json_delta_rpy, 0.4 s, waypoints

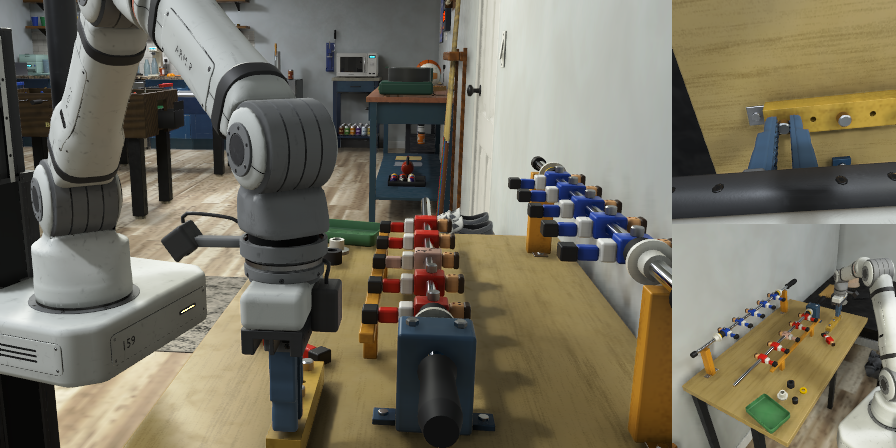R 576 -350 40, 1 1 -100, -25 97 0, 11. Camera 815 -848 331, -36 91 -23, 93 37 0

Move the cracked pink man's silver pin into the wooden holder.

{"arm": {"position": {"x": -0.8, "y": -0.2, "z": -3.0}, "grip": 0.31}}
